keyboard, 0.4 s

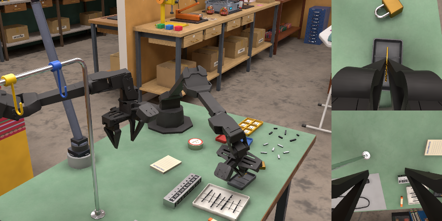R -122 526 966, -4 100 -2, 64 4 77, 66. L 264 705 1059, 24 92 31, 76 2 -65, 2. Camera 734, 0 40 92, 100 0 0

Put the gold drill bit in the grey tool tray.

L> f10 l1 x2
